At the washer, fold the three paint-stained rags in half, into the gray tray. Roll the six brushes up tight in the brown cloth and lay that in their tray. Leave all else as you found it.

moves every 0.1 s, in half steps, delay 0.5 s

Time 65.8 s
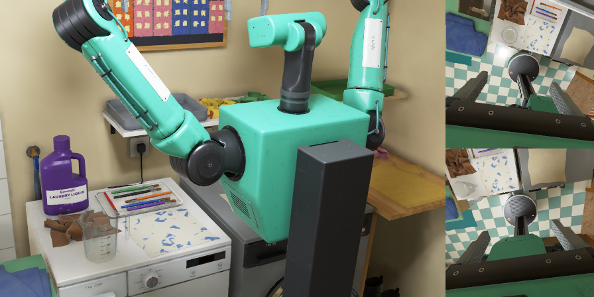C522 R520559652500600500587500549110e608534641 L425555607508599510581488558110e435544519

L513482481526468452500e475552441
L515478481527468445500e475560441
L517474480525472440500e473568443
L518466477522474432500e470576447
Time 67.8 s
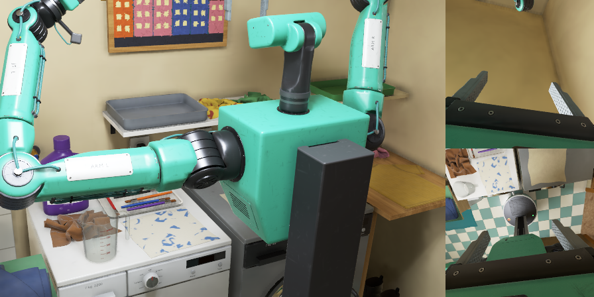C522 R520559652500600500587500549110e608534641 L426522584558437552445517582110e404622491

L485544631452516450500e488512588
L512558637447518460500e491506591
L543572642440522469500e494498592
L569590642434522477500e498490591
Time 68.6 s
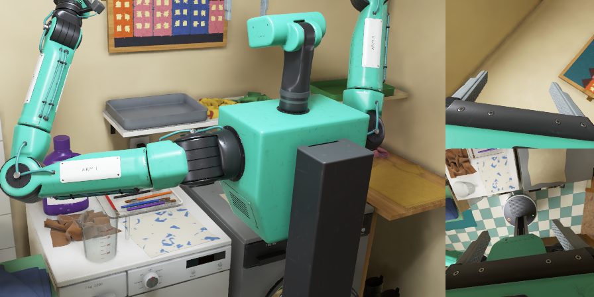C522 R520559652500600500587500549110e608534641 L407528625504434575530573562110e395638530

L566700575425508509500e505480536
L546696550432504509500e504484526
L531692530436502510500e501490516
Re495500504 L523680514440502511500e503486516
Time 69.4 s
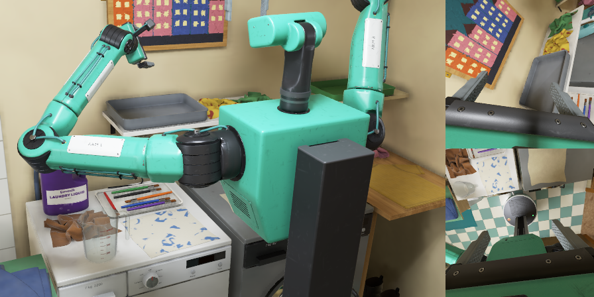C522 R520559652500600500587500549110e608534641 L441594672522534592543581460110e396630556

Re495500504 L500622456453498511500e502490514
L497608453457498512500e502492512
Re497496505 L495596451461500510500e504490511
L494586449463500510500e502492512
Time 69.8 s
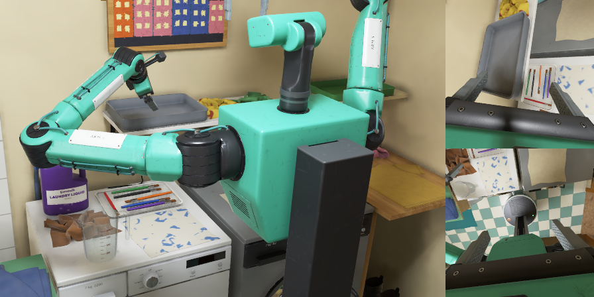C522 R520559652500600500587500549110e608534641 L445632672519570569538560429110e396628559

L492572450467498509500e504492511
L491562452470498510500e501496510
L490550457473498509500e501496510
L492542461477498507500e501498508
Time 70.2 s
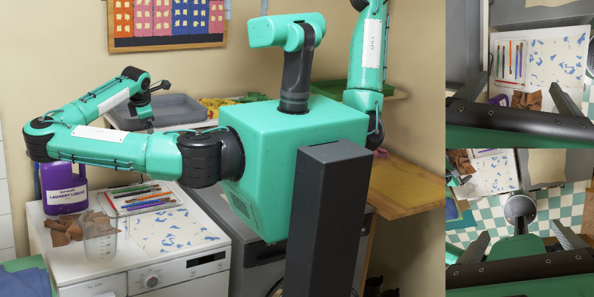C522 R520559652500600500587500549110e608534641 L445658664512590541534535413110e396626561

L493534466481498506500e500498506
L495526472485500505500e500498506
L497518478489500504500e499500504
L497510484492500502500e504498505
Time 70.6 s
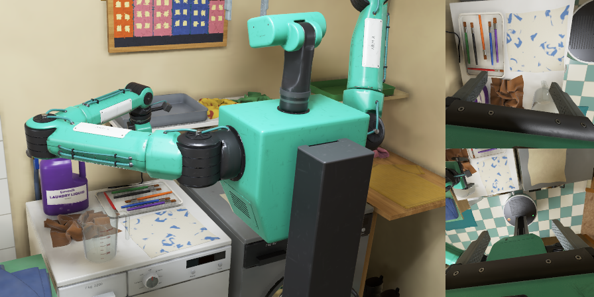C522 R520559652500600500587500549110e608534641 L443675653506598518533515407110e397624562

L499504492
hold
hold
hold
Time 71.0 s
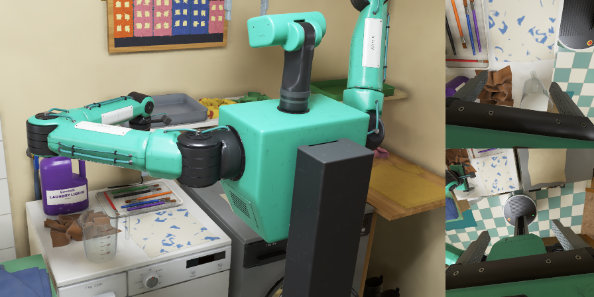C522 R520559652500600500587500549110e608534641 L441683646501600503534503406110e397623563

hold
L504498499
L506496498
hold
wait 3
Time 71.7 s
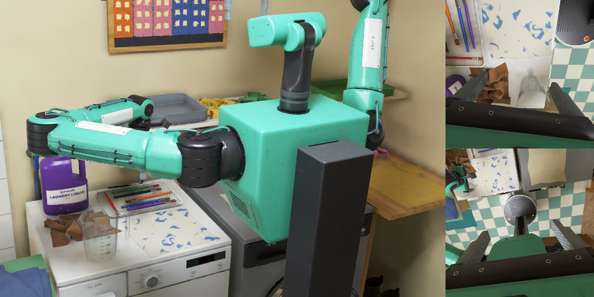C522 R520559652500600500587500549110e608534641 L441685644501600500534500406110e397623563

R501502497498500501500
R494506496497502503500
R485512492494502506500
R477518488489504510500e494506513
R469522487485506513500e494508514
R461526483482508516500e493510519
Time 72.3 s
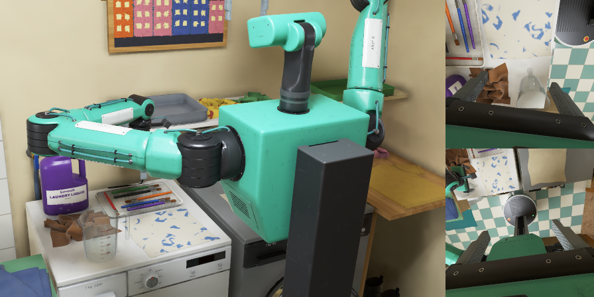C522 R520559652500600500587500549110e608534641 L441685644501600500534500406110e397623563

R455530477476510518500e491514526
R449532472471514520500e493516530
R443530468467518521500e491518532
R438528465463522522500e490520535
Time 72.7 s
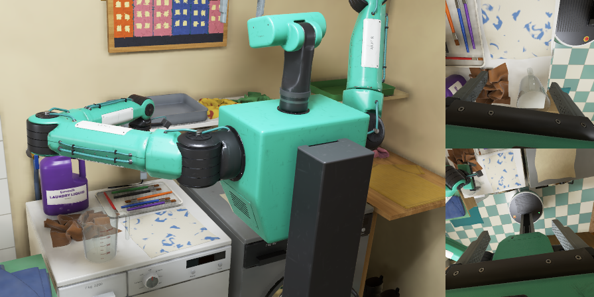C522 R515562650494600494588508547110e607535643 L441685644501600500534500406110e397623563

R434526465457526522500e491522537
R433522467452530522500e489524539
R429518470447536519500e490528541
R428514477443542518500e488532542
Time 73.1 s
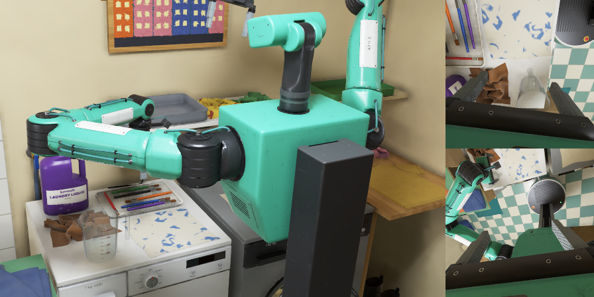C522 R504569645480595477589527536110e606537647 L441685644501600500534500406110e397623563

R428510485438546516500e491534543
R430508497434550511500e489536545
R432512511430554506500e489538545
R435520527429560500500
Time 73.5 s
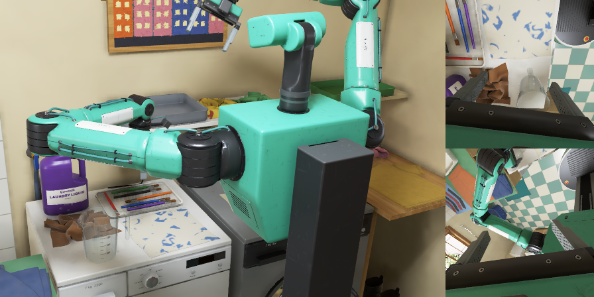C522 R489574638459579455588548505110e604541654 L441685644501600500534500406110e397623563

R441530544425564495500
R448542561425566490500
R459560574424568487500
R471580581424570480500
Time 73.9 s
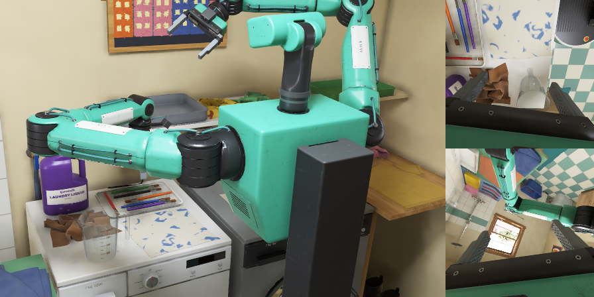C522 R473577636435550443576546454110e603547662 L441685644501600500534500406110e397623563

R485600585427572475500
R500614584430572472500
R511626580431574470500e486552536
R521634577431574468500e481558538
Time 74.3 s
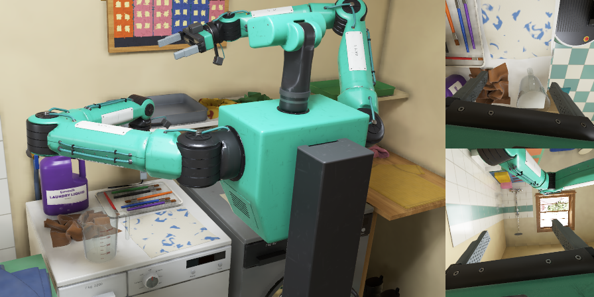C522 R461585647413526459544504410110e601556671 L441685644501600500534500406110e397623563

R527636571433574467500e474560536
R530632562435574468500e469562533
R532628548437572468500e464566531
R535620537442572468500e460570527
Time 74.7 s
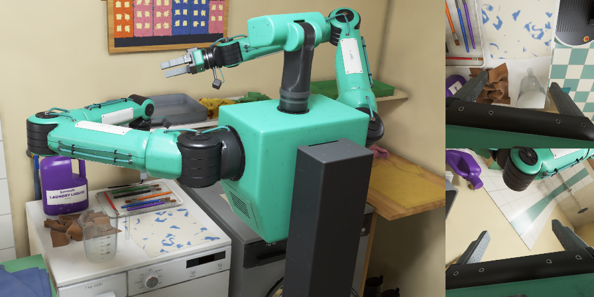C522 R458607665405530493491451413110e600565679 L441685644501600500534500406110e397623563

R537612524444570470500e459572524
R539604511448568468500e461574521
R542596499452562469500e462576519
R543586488457558470500e467574515
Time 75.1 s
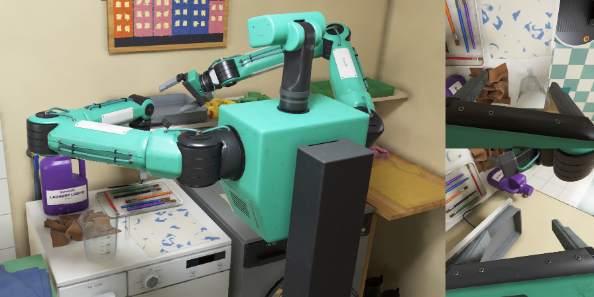C522 R463636680420555521441427466110e596578687 L441685644500600500534500406110e397623563

R544576482460552469500e468570510
R544566473465546469500e468564506
R541554472470540472500e474560504
R539544471475534474500e480552502
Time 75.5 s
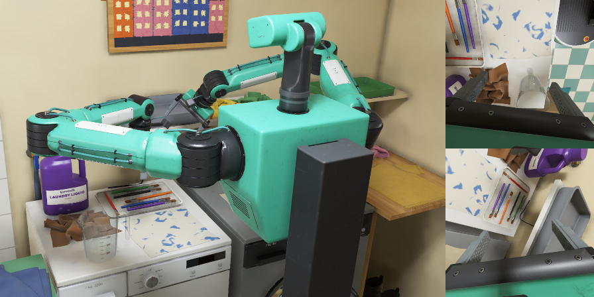C522 R471660684449581527424442530110e588593692 L441685644501600500534500406110e397623563

R533534473477528476500e484546501
R529526474483522478500e483538499
R523518480486518483500e489530499
R518512486490512489500e494526500
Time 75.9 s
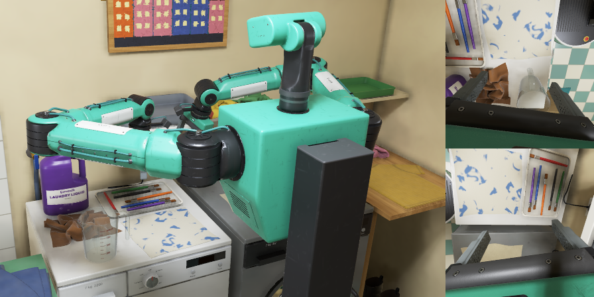C522 R479676680477596516434473570110e582607694 L441685644501600500534500406110e397623563

R513506489496506493500
hold
R504500499500502500500
R502498499
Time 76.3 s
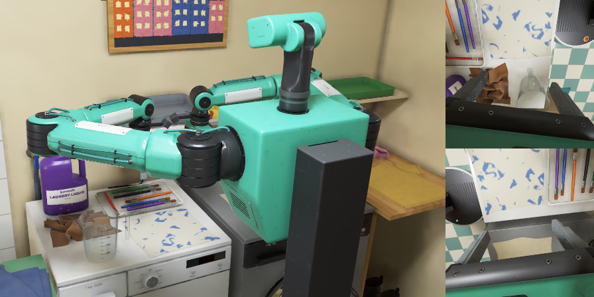C522 R486684674496600504446495584110e578617695 L441685644501600500534500406110e397623563

R502498499500500500500
hold
R502504499 L504504499
R501514497500500500491 L504514499501500502491
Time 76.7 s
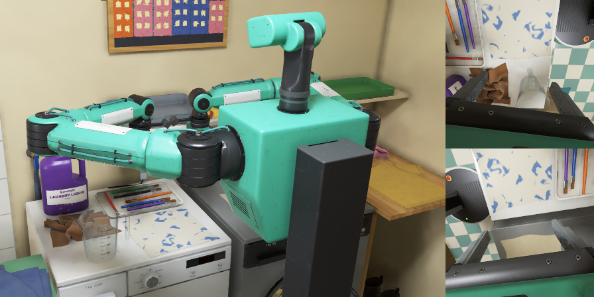C522 R488685673500600500450500587110e577620695 L441685644501600500534500406110e397623563

R501530497 L504530499
R499544498500500500483 L506544500500500500483
R499558498 L507558502500502500500
R499568496500500500491 L508568504500502500491
R499576496 L508574504e508532518
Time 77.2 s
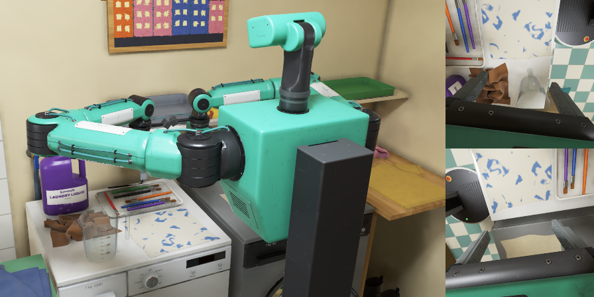C522 R487686673500600500451500587110e577620694 L441686644500600500534500406110e397623563

R497576497501500502490 L507576502500502500490e507530517
R497574497e485538492 L507576502
R497574497500498500491 L509574501501502502491
R497574497 L509574501
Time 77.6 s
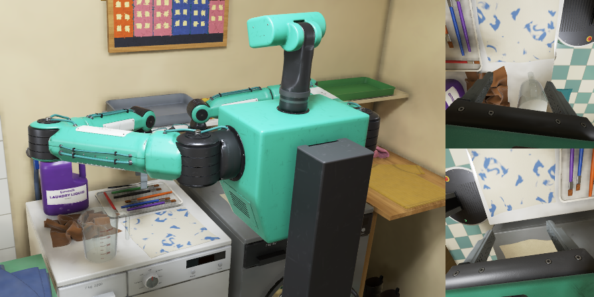C522 R487697673501600500450500587083e576626694 L442696644500600500533500406083e397628564

R497574497500500500491 L507576502500500500491
R497574497 L508574504
R497574497501500502493e485542486 L508574504502502499493
R499568496e485538486 L507568502
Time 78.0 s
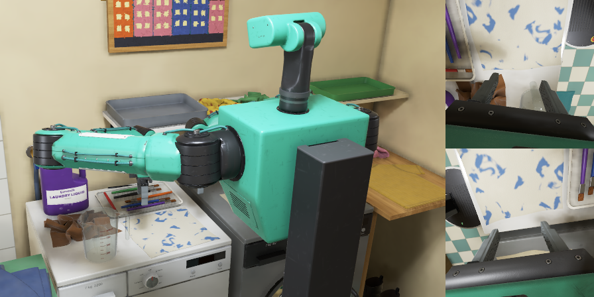C522 R485713672500600500450500587064e574634693 L443713645500600500532500405064e399634566

R499560496501500502497e485534486 L506560500501502502497
R499544496 L504544501
R502528499 L504528501
R502514499 L504514501
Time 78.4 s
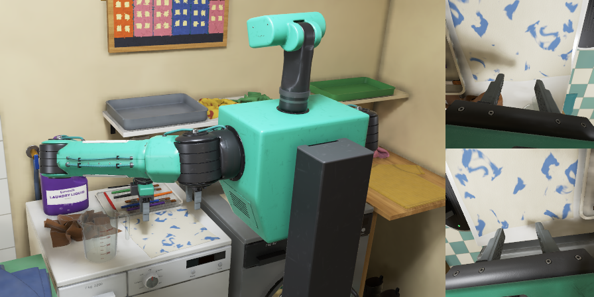C522 R484730672501600500450501587048e571644690 L444730646500600499532499405048e401643569

hold
hold
hold
hold
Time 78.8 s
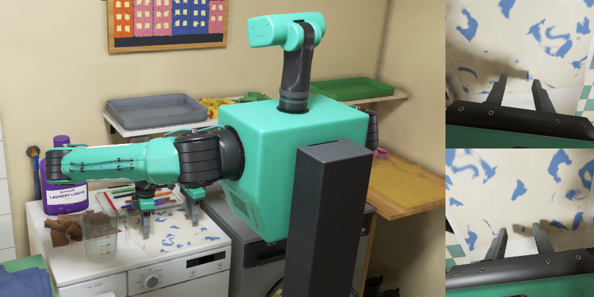C522 R484741671500600500450500586045e568650688 L444742646499600500530500405045e403649572

hold
R504496499
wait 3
R502500499 L501500497
R502506499 L501506497
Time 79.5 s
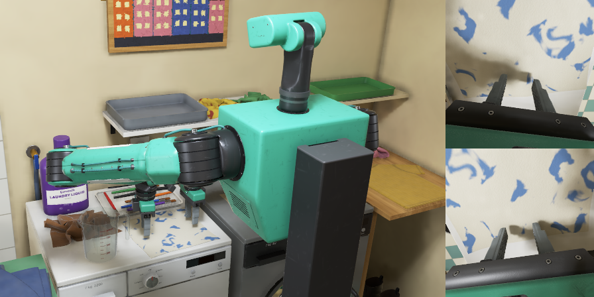C522 R484743671500600500450500586045e568652687 L445743646499600500530500405045e404650572

R502512499 L504512499
R503516501 L504514499
R503514501 L502512499
R502510499 L502508499
R501506497 L504506499
R501504497 L502504499
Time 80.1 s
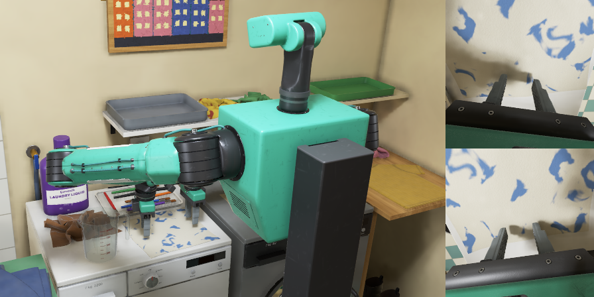C522 R484743671500600500450500586045e568652687 L444744646499600500531500405045e404651572

R502504499 L502504499
R502504499 L502504499
R502506499 L502504499
hold
